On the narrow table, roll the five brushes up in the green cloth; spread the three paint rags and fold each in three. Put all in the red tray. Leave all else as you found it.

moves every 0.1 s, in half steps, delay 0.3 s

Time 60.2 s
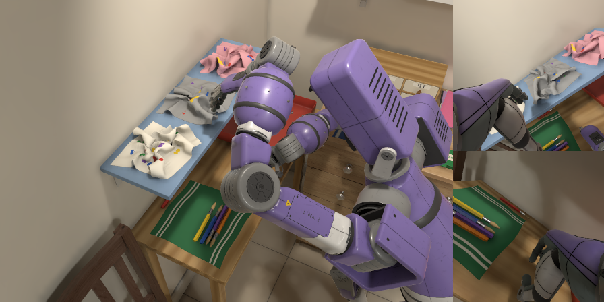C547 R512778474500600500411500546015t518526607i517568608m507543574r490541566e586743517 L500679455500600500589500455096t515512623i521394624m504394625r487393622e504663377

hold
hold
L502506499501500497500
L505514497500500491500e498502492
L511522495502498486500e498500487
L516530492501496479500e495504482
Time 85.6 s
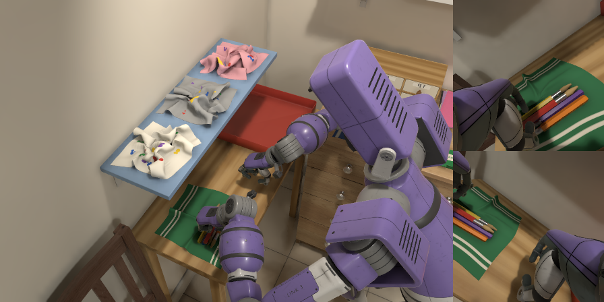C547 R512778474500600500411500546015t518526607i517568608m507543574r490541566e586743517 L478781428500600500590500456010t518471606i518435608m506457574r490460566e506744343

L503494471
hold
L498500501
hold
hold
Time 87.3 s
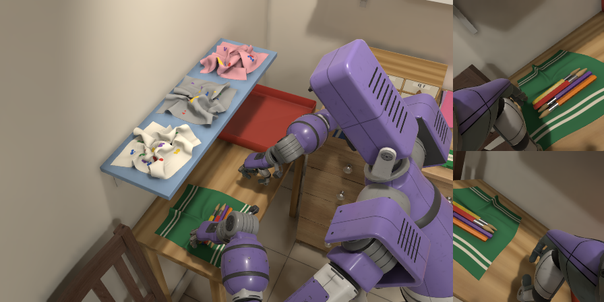C547 R512778474500600500411500546015t518526607i517568608m507543574r490541566e586743517 L478778414500600500589500454096t515511623i521395624m504397626r488400623e510736327

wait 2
Rt500498504i499504506m499500505r500499501
Rt500488513i499515515m499503521r499498514
Rt499474517i501529516m498524542r498507537
Rt500469511i503531508m498555543r497545552
Rt499475503i505519501m499552527r498561539
Rt498487499i503508499m500533508r498550515
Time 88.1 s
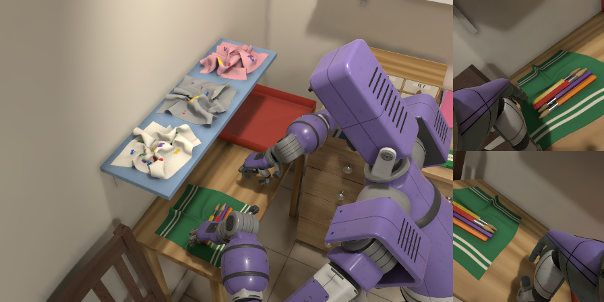C547 R512778474500600500411500546018t518524610i517571612m506543578r490540567e586743517 L478778414500600500589500454096t515512623i521394624m504394626r487393622e510736327

Rm500516500r501526500
Rr500512498
hold
Rr500503499
hold
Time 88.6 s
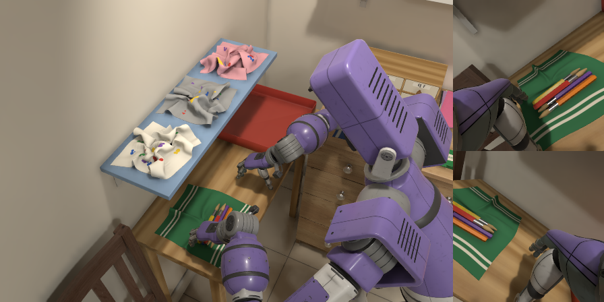C547 R512778474500600500411500546096t516488623i521606624m504602626r487600623e586743517 L478778414500600500589500454096t515512623i521394624m504394626r487393622e510736327

hold
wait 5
R495502485t500502501i500498501m500498500r500498500 L502502499501500502500t500497501i500503501m500503500r500503500
R490502471t500503501m500499500r500493500 L504502496t500494502i500506502
R488502468501500502500t500507502i500496501m500498500 L504502496i500505501m500504500r500505500
R488502468t500504501i500496501m500496500r500497500 L505502497t500494501i500506501m500504500r500505500
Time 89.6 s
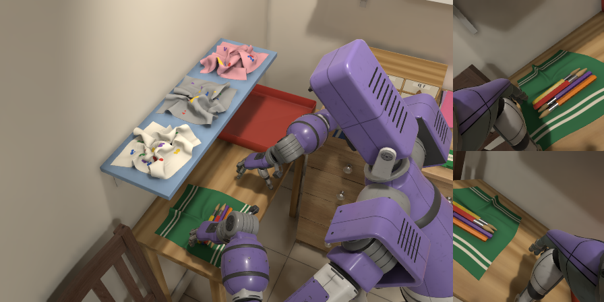C547 R512778474500600500411500546096t515488623i521605625m504606626r487607622e586743517 L478778414500600500589500454096t515512623i521394624m504394626r487393622e510736327

R488504468t500505500i500495500m500496500r500496500 L506502499t500496500i500504500m500504500r500505500
R489502470m500494500r500495500 L505502497501500502500t500497500i500503500m500504500r500505500
R489502470501500502500t499503500i500497500r500495500 L504504496t500497500i500503500m500504500r500505500
R490504471t499504500i500496500m500494500r500495500 L505504497t500497500m500507500r500505500
R491504473t500505500r500495500 L504504498t500497500i500503500m500504500r500505500
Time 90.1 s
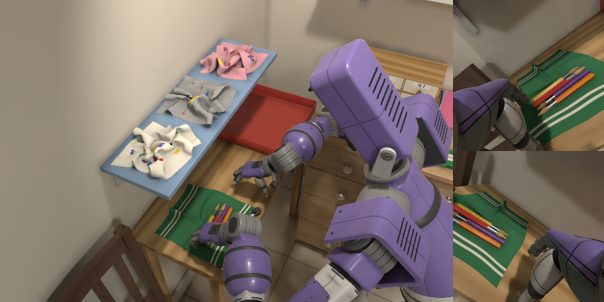C547 R509779465499600501411499546089t516496625i520597626m504601626r487598622e579746511 L480779413499600500589501454087t515503625i521404626m504400626r487401622e510736326

R491502473t500506500i501495500m500494500r500495500e481502485 L504504498501500502500t500495500i500505500m500506500r500505500
R492502475501500502500r500495500e482500487 L505504497t500497500i500508500m500505500r500505500
R493504477t500506500i500495500m500493500r500495500 Lt500495500i500504500m500507500r500505500
R494506479t500504500r500495500 L504502498t500492500i500502500r500505500
R493504481t500506500i500495500m500493500r500495500 L504504498501500502500t500491500i500504500m500505500r500505500
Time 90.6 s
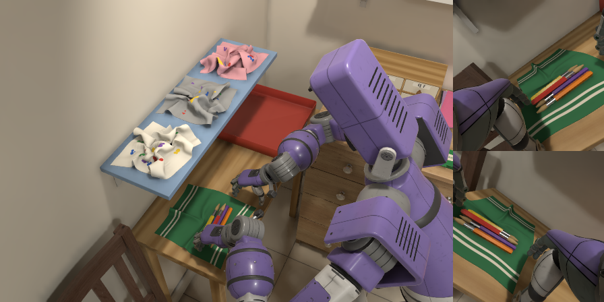C547 R506780457498600501411498546074t515503625i521591626m504593626r487590621e573748506 L481780412498600501589502455074t515498625i521409626m504408626r488410622e511736325

R494504483499500503500t500503500i500491500r500495500 L504504498t500492500i500508500m500505500r500505500
R495504485t500505500i500495500m500495500r500495500 L502504499t500497500i500509500m500505500r500505500
R498506492i500496500m500495500r500495500 L500506500t500498500i500503500m500505500r500505500
R499506498t500506500i500495500m500495500r500495500 L500508500t500498500i500505500m500505500r500505500
R500506500t500504500m500495500r500496500 L500508500t500497500m500505500r500505500
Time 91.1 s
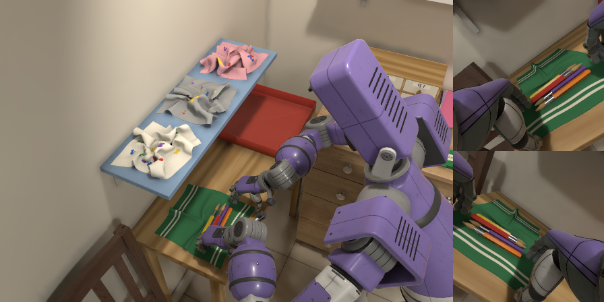C547 R504781452497600501411497546059t515509625i521582626m504584626r487582621e570749501 L482781412497600502589503455055t515487625i521419626m504417626r488418622e512736324

R500508500t500504500i500494500m500495500r500495500 L500508500t500496500i500506500m500505500r500505500
R500508500t500504500m500495500 L500508500t500496500m500505500
R500508500t500504500i500495500m500494500r500496500 L500508500t500495500i500504500m500505500r500504500
R500508500t500505500r500497500 L500508500t500495500
R500508500t500505500i500495500m500495500r500496500 L500508500t500497499i500504499r500504500
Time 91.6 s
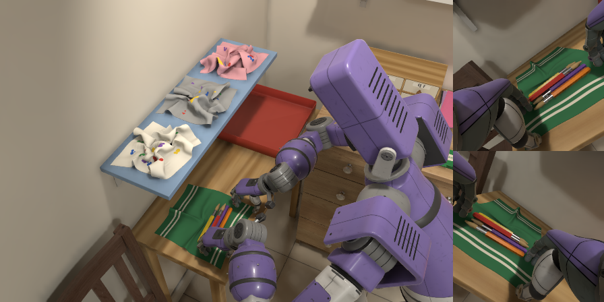C547 R504783451497600501411497546044t515516625i521575626m504576626r487575622e570750500 L482783412497600501589503455043t515484625i521426626m504425626r488425622e513737324

R500508500t500505500 L500508500t500493498i500507498m500503499
R500510500t500502499i500497499m500499499 L502508499t500499500i500502500m500501500
Rt500507499i500496499m500498499 L502506499t500496500i500502500m500501500
Rt500502500i500501500m499500500 Lt500495500i500502500m500501500
Rm500500501 Lt499500500i500499500m500501500
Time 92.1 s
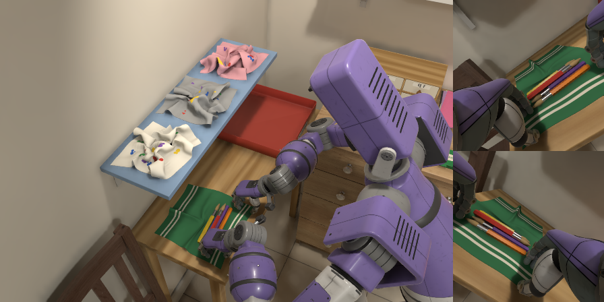C547 R504785451497600501411496546030t515523625i521568626m504568626r487569621e570751500 L482785412497600501589503454029t515476624i521434625m504430625r488431622e513737324

Ri500502500 Lt500501500
L498500501
R498508501 L498508501
R496514502 L498514501
R496514502 L498514501
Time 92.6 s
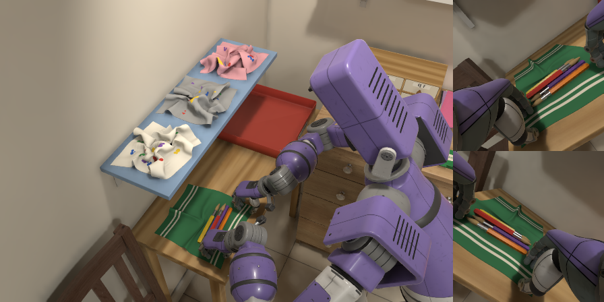C547 R504786451497600501411497546028t515526624i521568625m504568626r487569621e571752500 L482786412497600501589503455028t515475624i521433625m504431625r488431622e513738324

R498510501 L500510500
R500506500
hold
L500506500t500500501
Rt500499500
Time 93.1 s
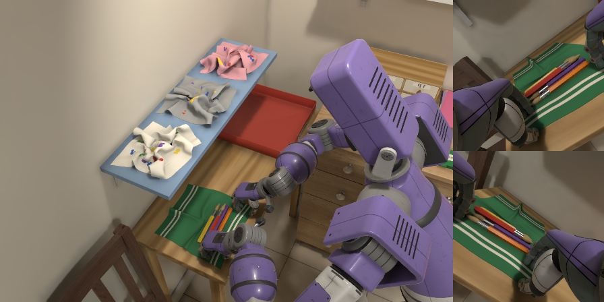C547 R503788451497600501411496546028t515526624i521568625m504568626r487569621e571752500 L482788412497600502589503455028t515474624i521432625m504431625r488431622e514739324

Rt500501500i500498500m500498499r500497500 Lt500499501i500502500m500503500r500503500
R498504501t500505499r500494500 L498508501t500497500m500501500r500507500
R496504502t501513497i500494498m500496498 Lt501491498i500505499m500503499
Rt502520494i500491497m500494498 L496508502t502483496i500509498m500505499r500505500
R496502502t501514496i500493498r500498500 Lt502483496m500505499
R496500502t501509497i500495499m500496499r500498500 L496504502t501485495i500507498m500505499r500502500
R496500502t500505499i500496500m500497500r500497500 L498502501t501489496i499507498m500505499r500503500
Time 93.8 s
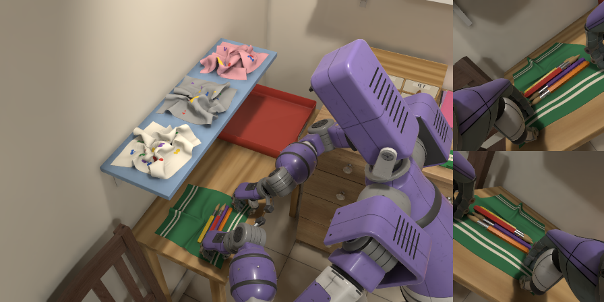C547 R503788451497600501411497546015t515534622i521563624m504565624r487564621e571752500 L482788412497600501589503455021t515471624i521436625m504434625r488437622e514739324

R496500502t500505498i500496499m500497500 L498502501
R496500502t501506498i499495499m500497500r500497500 L496502502t500495499i500505499m500503500r500503500
R496500502t501507498i499494499m500497500r500497500 Lt500495498i500506498m500503499
Rm500497500 L496502500t501494498r500503500
R496500502t501508497i500492498m500497499r500497500 Lt501493498i500507498m500502500
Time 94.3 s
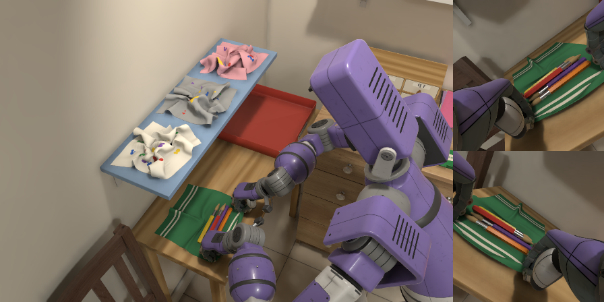C547 R502789452497600501411497546000t516545620i521558623m504559623r487560621e571752500 L481788412497600501589503454000t517453619i520445623m504441623r488441622e513739325

Rt501509496m500497499 L496502502
Ri500492497m500497499r500498500 Lt501492497i499508498m500502500r500502500
Lm500503500
Rt501510496i500492497r500499500 Lt502491496i499508497r500502500
Li500509497m500502499
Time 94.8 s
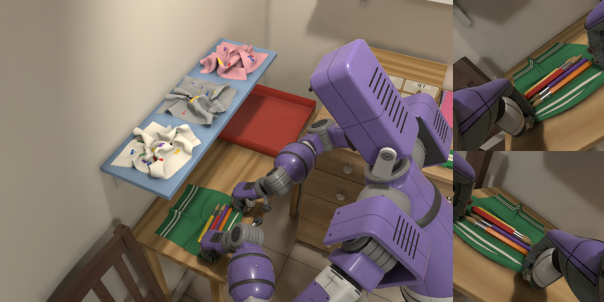C547 R501789452497600501411496546000t516545620i521557624m504555623r487556622e571752500 L480788413497600502589503454000t516453620i521445624m504444623r488445622e513739325

Ri499491497r500499500 Lm500502499r500501500
Rm500497499 Lt502490496r500501500
hold
Rt501510496r500499500
R498500501t501511496 L500502500i499509497m500502500r500501500
R496494502499500498500e493490504 L497496499499500498500
R496486504498500496500i500490497 L496488500498500496500t502490496i499510496
R496482504498500496500m501497499 L494482501498500496500t502489496i499511496m500502499r500501500
R494480505498500496500m501496499r500499500 L495480503498500496500
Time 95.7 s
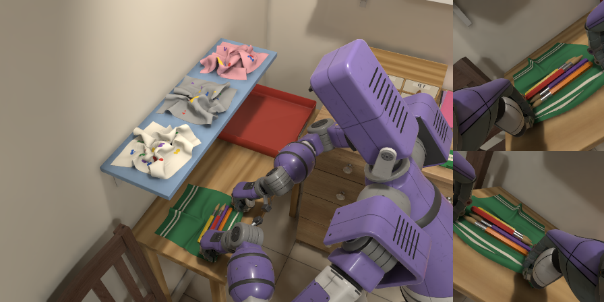C547 R501789452497600501411496546000t516545621i521557624m504555623r487554622e571752500 L480788413497600502589504455000t515453621i521446624m504447623r488448622e513739325

R489480505497498495500t501512495 L493482504497500495500
R487484506497498495500i499490496 L489484505497500495500i499512495m500503499r500501500
R486484507497500495500i499489496 L485484505497500495500t502489495e486488512
R484482508497500495500m500496498r500499500 L483482506497500495500
R485482510497500495500 L484482508497500495500
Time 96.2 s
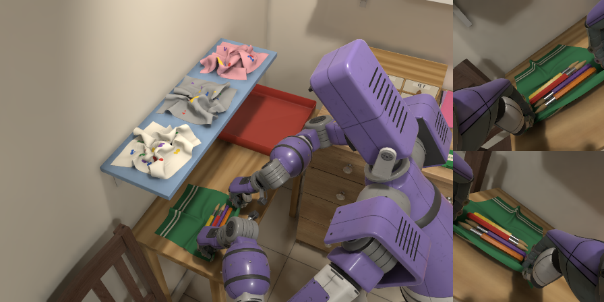C547 R500784453501600499411501545000t516545621i521557625m504554624r487553622e569749501 L478784413501600500589499455000t515452621i521445625m504448623r488449622e511738327

R487484509497500495500 L486484507497500495500
R489490505 L491490505
hold
R500500500
hold
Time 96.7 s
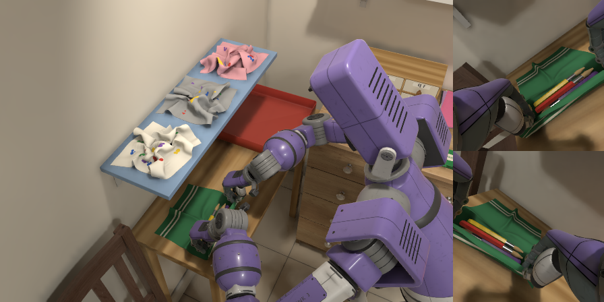C547 R496779456506600497411507545000t516545621i521557625m504554624r488552622e566746501 L475779415506600497589493455000t515452621i520445625m504449623r488450622e508736330

R499500503 L498500501
R489500505497500495500 L488498504497500495500
R479498511494500487500 L479496511495500489500
R473496514493500486500 L475496513493500486500
R474496515494500487500 L475498513493500486500
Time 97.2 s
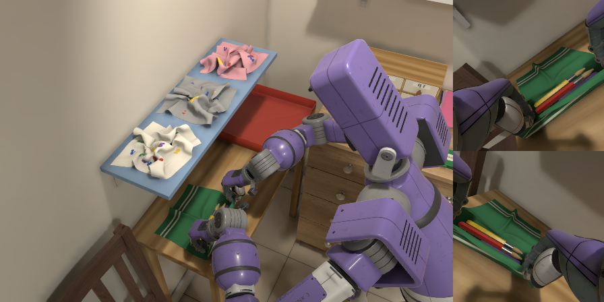C547 R495779456506600496411507545000t516545621i521557625m504554624r488552622e565745501 L474779415507600497589492455000t515452621i520445625m504449623r488450622e507736331

R475498513494500487500 L477498512493500486500
R477498512494500487500 L477498512494500487500
R476500514494500487500 L477500512494500487500
R477504512493500486500 L479504511494500487500
R477508512493500486500 L479508511491500487500
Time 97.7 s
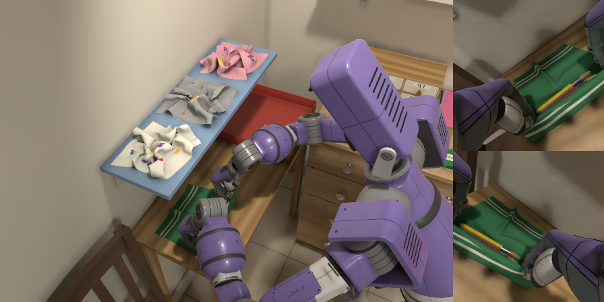C547 R489778459518598490413520544000t516545621i521557625m504554624r488552622e561742498 L468778418519598491587479455000t515452621i520445625m504449623r488450622e503735340

R479508511494500487500 L479508511492500488500
R479508513494500487500 L479508511494500487500
R480508510495500489500 L482508509494500487500
R487504506496502493500 L489506505
L496502502499500498500
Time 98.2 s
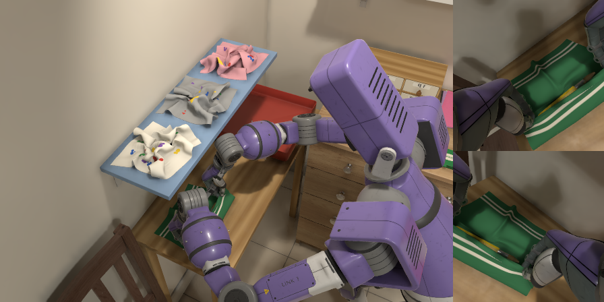C547 R483780462532593483417536542000t516545621i521557625m504554624r488552622e555739494 L462779421532593484583464458000t515452621i520445625m504449623r488450622e499735350

R500500500
hold
hold
hold
R491506505 L491504505499500498500
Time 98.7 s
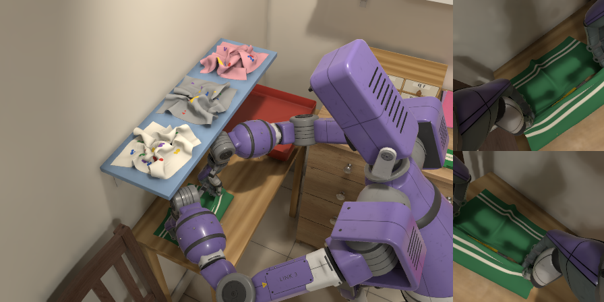C547 R481780463536591481419541542000t516545621i521557625m504554624r488552622e552737492 L461780422536591481581459458000t515452621i520445625m504449623r488450622e498734355

R484510508498500496500 L482508509498500496500
R480512510 L480512510498500496500
R483512511498500496500 L482514509498500496500
R487512506 L486512507
R491512505 L489514505
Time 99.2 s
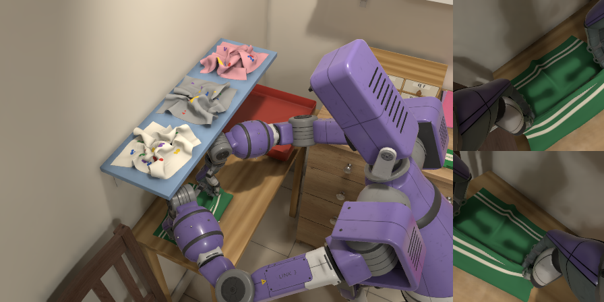C547 R479782464538590480420543541000t516545621i521557625m504554624r488552622e551736490 L458781424538590481580457459000t515452621i520445625m504449623r488450622e497734357

R493514504 L493516504
R495514503 L496516502
R498508501
R500504500 L498502501
hold
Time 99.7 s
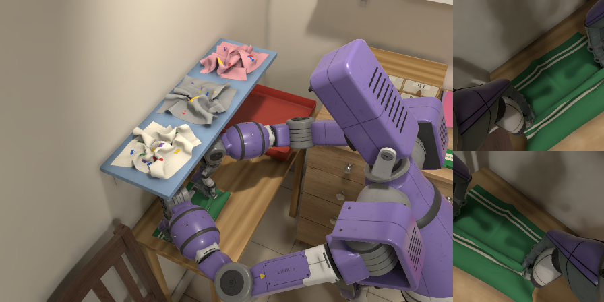C547 R476785466539590480420544541000t516545621i521557625m504554624r488552622e549735487 L455786425539590480580456459000t515452621i520445625m504449623r488450622e497735362

L500500500
hold
hold
R506500499 L505500497
R510500497e505500511 L510500493
